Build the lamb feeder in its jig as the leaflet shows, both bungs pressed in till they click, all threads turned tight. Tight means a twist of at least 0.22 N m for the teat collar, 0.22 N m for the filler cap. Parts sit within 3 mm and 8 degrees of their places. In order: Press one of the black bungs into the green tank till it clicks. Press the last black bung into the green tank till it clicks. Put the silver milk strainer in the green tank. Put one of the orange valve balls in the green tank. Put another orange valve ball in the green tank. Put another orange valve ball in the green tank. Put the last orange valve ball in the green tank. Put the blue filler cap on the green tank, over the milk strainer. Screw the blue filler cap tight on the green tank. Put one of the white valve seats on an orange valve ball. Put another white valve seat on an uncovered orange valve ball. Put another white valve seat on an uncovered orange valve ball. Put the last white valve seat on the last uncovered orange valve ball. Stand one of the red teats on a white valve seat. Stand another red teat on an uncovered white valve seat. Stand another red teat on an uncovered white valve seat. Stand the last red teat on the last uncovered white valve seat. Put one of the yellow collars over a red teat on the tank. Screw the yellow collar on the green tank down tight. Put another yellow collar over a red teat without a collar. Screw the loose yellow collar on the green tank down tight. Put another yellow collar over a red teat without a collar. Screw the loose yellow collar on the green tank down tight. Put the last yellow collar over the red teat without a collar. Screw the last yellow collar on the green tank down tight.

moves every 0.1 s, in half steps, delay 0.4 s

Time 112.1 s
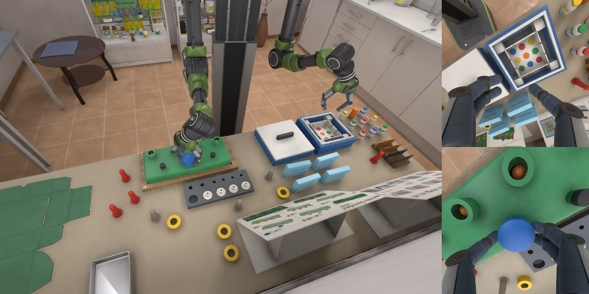C551 R473681380500600501598500482050t500467645i512534646m488534646e480623462 L635648433500600500596500471044t500531645i512470647m488470647e586631508

Rt500497500i500503500m500504500
R498498502500496500500
R498498502500456500500m500502500
R500498502500410500500t500498500
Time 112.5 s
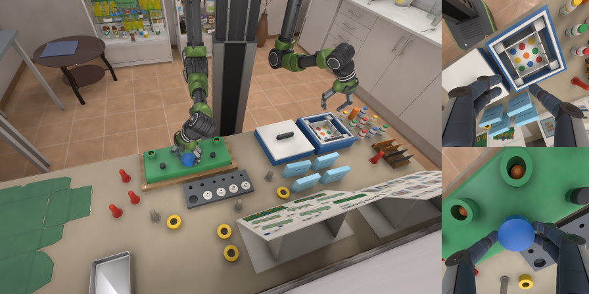C551 R473681380500600500598500479053t500465645i512536647m488535647e480623462 L635648433500600500596500471044t500531645i512470647m488470647e586631508

R500498502500376500500
R500498502498368500500t500504500i500496500m500496500
R498498500498404500500i500495500m500495500
Rt500505500i500495500m500495500
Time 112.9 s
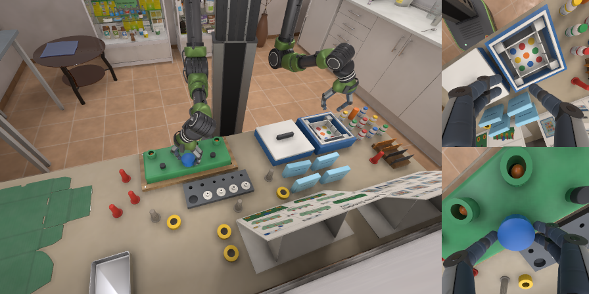C551 R473681379500600500599500490058t500463645i512538647m488538647e480625465 L635648433500600500596500471044t500531645i512470647m488470647e586631508

R498498500498484500500t500502500i500499500m500499500
R498500502498502500500t500510498i500491499m500493499
R498500502498522500500t500518495i500484497m500486497
R498500502500540500500t500520494i500482496m500484496
